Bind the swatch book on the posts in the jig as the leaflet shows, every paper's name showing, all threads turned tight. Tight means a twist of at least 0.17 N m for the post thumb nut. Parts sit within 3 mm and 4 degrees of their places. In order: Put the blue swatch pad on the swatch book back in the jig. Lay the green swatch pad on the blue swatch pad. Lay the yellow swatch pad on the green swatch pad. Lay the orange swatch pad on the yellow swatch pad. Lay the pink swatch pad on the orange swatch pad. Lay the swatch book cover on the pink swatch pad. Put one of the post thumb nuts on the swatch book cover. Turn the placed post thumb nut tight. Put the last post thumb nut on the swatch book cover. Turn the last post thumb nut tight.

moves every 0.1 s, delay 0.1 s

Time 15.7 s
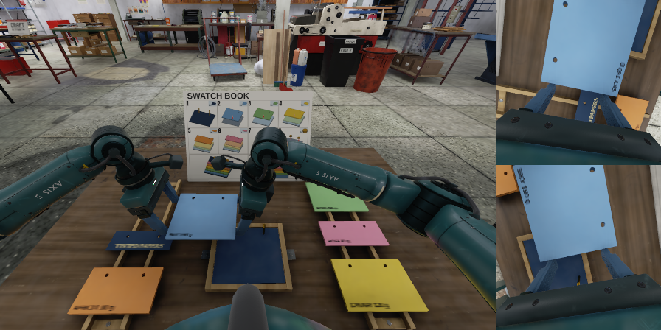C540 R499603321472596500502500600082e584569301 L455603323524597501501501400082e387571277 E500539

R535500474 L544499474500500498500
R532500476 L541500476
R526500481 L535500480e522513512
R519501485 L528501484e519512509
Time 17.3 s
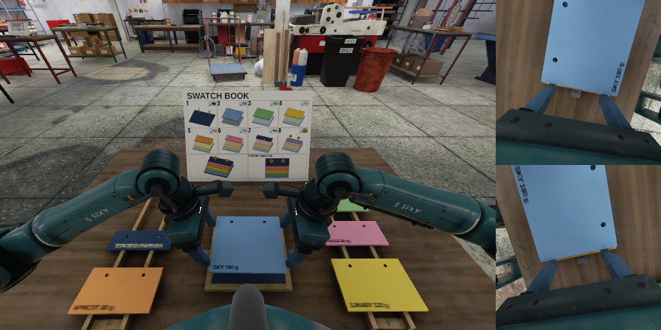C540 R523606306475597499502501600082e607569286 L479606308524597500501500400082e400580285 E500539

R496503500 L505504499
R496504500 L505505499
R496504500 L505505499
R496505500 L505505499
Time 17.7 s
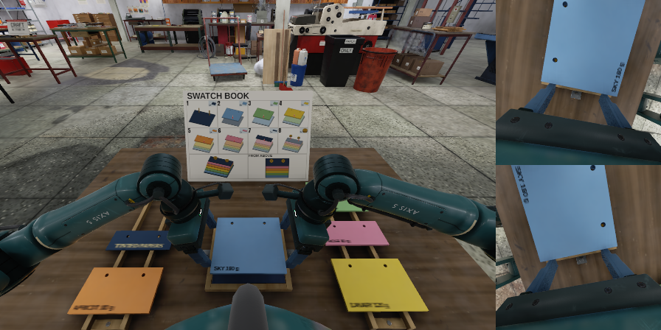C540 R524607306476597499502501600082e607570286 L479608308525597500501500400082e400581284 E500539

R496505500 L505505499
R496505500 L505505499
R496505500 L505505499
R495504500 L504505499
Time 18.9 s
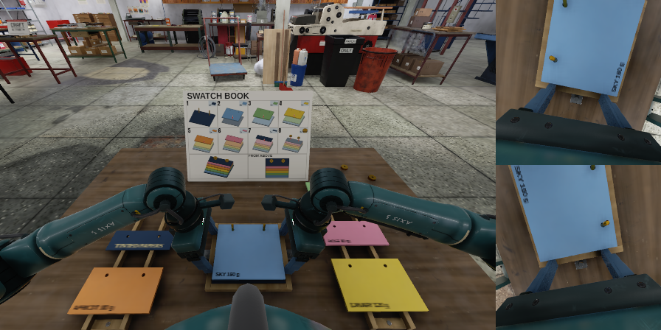C540 R524615306476597499501501600082e607573284 L479615308524597501501500400082e399583282 E500539

R500500500500500500500 L500499500500500500500
L500498500
hold
hold
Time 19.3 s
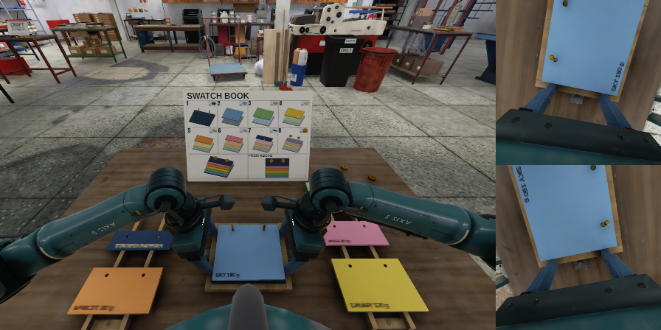C540 R524615306476597499501501600082e607573284 L479615308524597501501501400082e399583282 E500539

hold
hold
R503500500 L498500500
R506499500 L494498500
R507492499 L492492500
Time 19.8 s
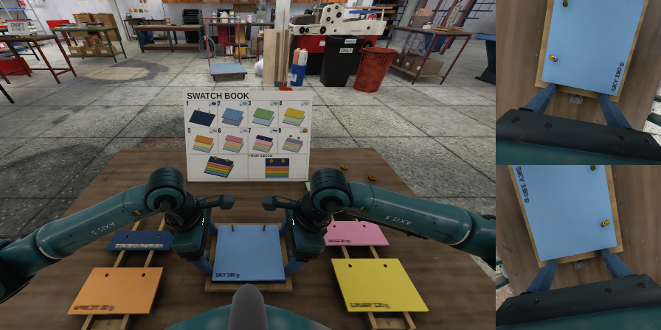C540 R524615306476597499501501600082e608572284 L479615308524597501501501400082e399583281 E500539

R508484500500500500484 L494483501500500500484
R514476505 L500473505
R522473509500500501500 L508467510500500499500
R533482517499500503500 L524471517500500497500
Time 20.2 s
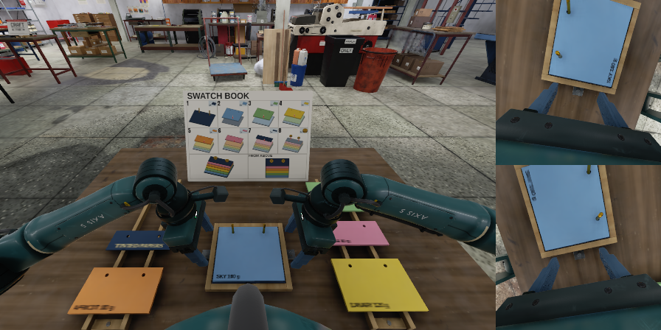C540 R529608307476597500501501600071e611569283 L477608309525597501501501400069e398580283 E500539

R541494525499500503500 L538480523499500497500
R545500529500500503500 L545488527499501497500
R544501529500500504500 L546495528500501496500
R544500528500500504500 L546501527500500496500
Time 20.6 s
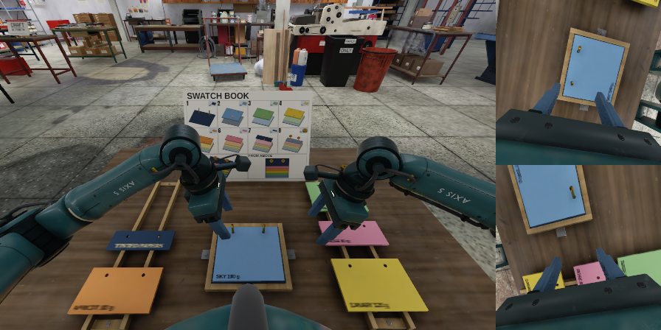C540 R545603317471596499501501600066e621563274 L491598318529596500500499400066e412577295 E500539

R545500529500500503500 L547504527500500496500
R545500529501500503500 L548506527501500496500e542500511
R545500529501500503500 L548507528501500495500
R545500529500500503500 L547507528500500495500
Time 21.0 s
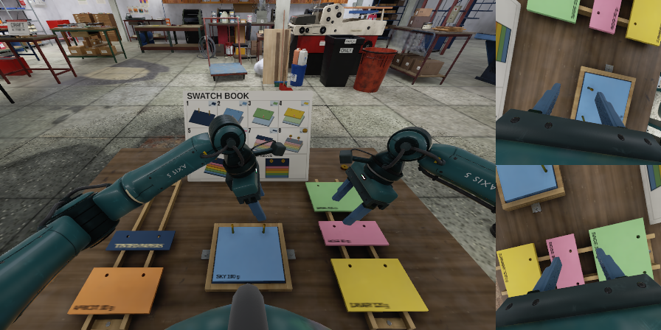C540 R565603329466594500501501600066e625560268 L512599330534594499500499400066e430576302 E500539

R544501528500500503500 L546507527500500496500
R542504527500500503500 L545510526500500496500
R539508525500500502500 L541513523501500497500
R530513520500500501500 L532516519501500498500
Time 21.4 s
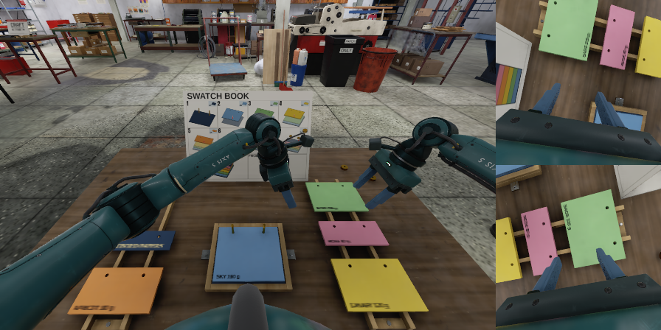C540 R585604341460592500501501600066e624560269 L532602342539592499500499400066e449572305 E500539

R522516514 L523518514
R513513508501500500500 L514515509
R507509505 L507510505
L503505503
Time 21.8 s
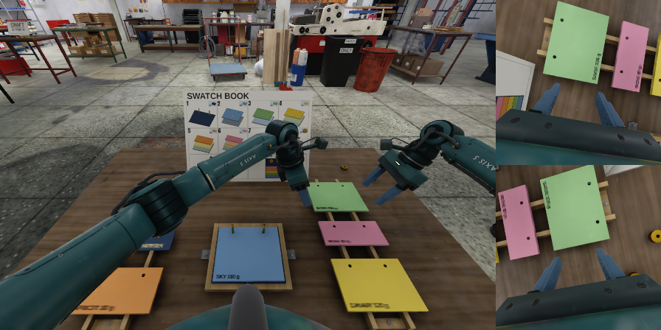C540 R595610348459591500501500600066e621561273 L543609349541591499499499400066e462569304 E500539

R501501501 L501502501500500499500
hold
R500500500
hold
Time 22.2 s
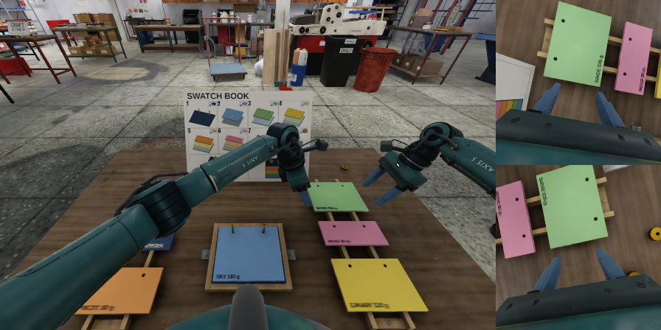C540 R596611349459591500501500600066e621562274 L544610349541591499499499400066e463570303 E500539

hold
R498504501500500499500 L501505502501499501500
R495508502499500498500 L502510505501499503500
R492512503499500497500 L503515506501499504500
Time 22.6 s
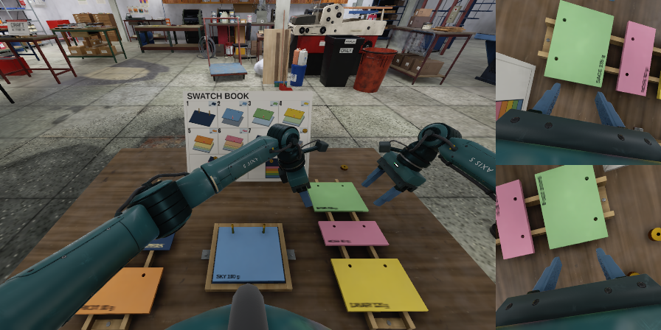C540 R595612349460592500501500600066e621562274 L544612350540591500500500400066e463570303 E500539

R491513503500500497500 L503516507501499505500
R491509501500500498500 L505512505
R492504501 L506506503
R493501500 L506502501
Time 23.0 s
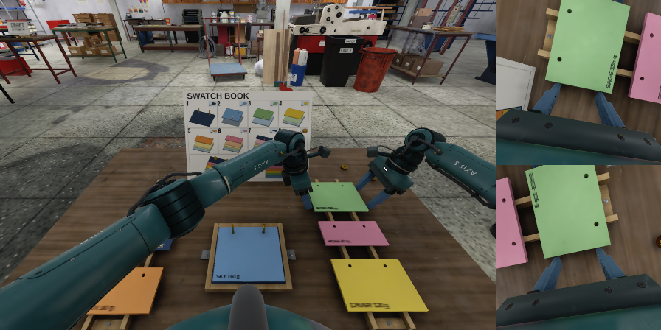C540 R592616350463593500501501600066e619563276 L546617353535593502501501400066e470567302 E500539

R494500500 L506500500
L506499500501499500500
hold
hold
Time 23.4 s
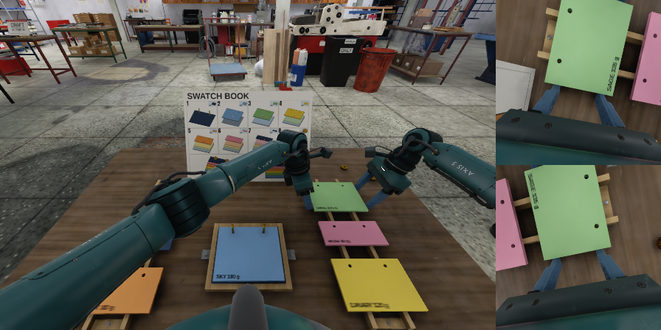C540 R591616350464593500502501600066e619564276 L546617353534594502501502400066e472566302 E500539

L505499499
hold
R494499500 L505498499
R494494500500500501500 L505494499
R494487500 L505486499500500499500
R491475498500499500500 L502474497500499500500
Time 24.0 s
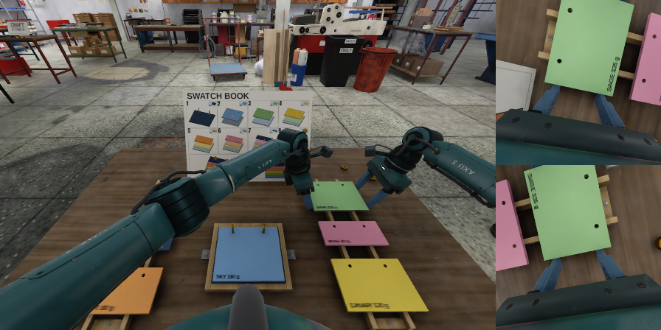C540 R591615350465594500502501600066e619563276 L546616353533594502501502400066e472566302 E500539

R486467495500499500500 L496465494500499500500
R473472487500499500500 L483469486500499500500e471507507
R460482478500499500500 L469480478500499500500
R452491473500500500500 L461491473500499500500
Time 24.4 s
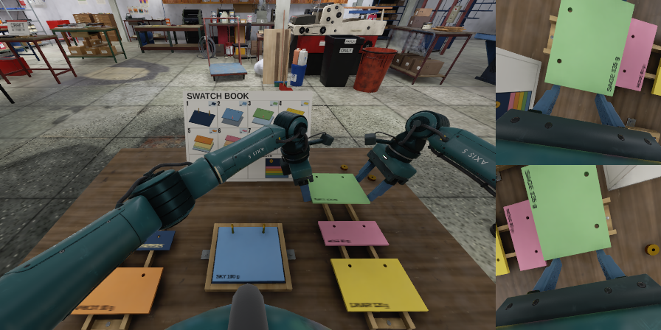C540 R584604346468595500501501600066e621560275 L540604349531595502502502400066e465565305 E500539

R449497471500500500500 L458497470500499501500
R449500470499499499500 L458499469500499502500
R448500470499499499500 L457499469500499502500
R448500470 L457500470
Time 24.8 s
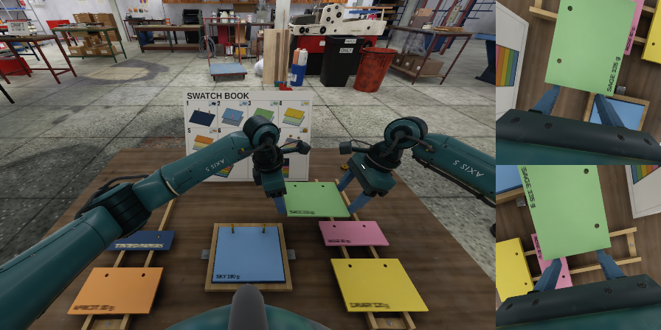C540 R565602334472596500502501600066e622560273 L520603336528596502502502400066e443573305 E500539

R448500470500499501500 L458501470499500501500
R448500469500499500500e488504515 L457501469
R448499469e484506518 L458500469500499500500
R450499471 L459500470500499500500
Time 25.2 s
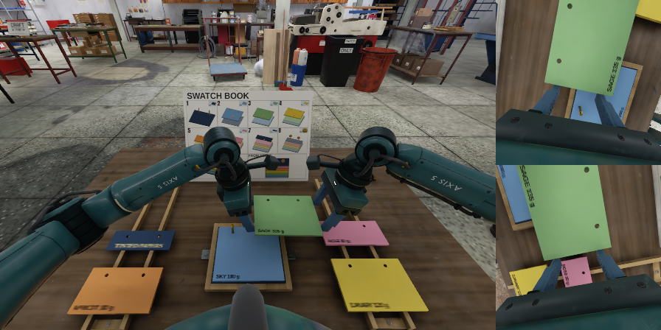C540 R544603321475597500501500600066e618562277 L500604323525597502502502400066e423577299 E500539

R452500472 L462500472
R458500476499500502500 L468501475e467505477
R466500480 L476502480
R477503488 L487504487
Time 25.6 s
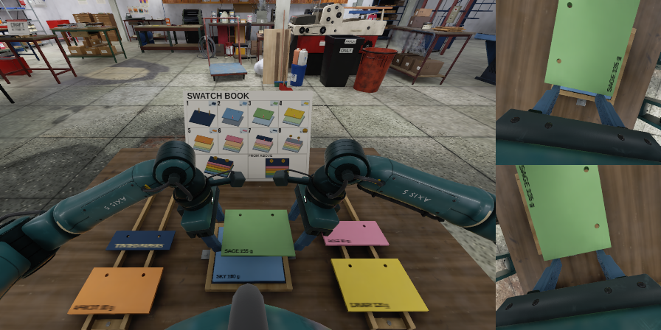C540 R527603311475597499501501600066e610566285 L483604312524597502502501400066e405579290 E500539

R486506494 L497506493
R492505498 L502504497
R494501499
hold
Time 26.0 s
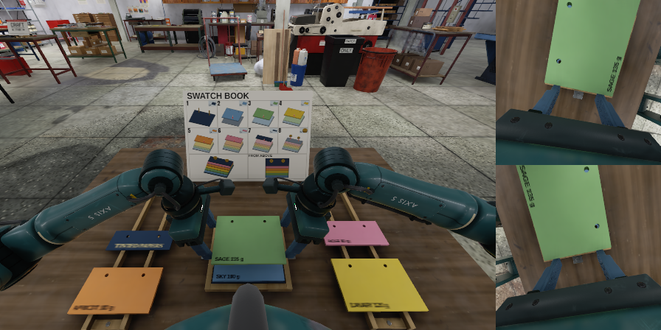C540 R524605309475597499501501600066e607568287 L480606309524597501502501400066e400579286 E500539

hold
L505500499
R495500499499501501500 L505501499
R495502499 L505503500499500497500
R495503500 L505504500
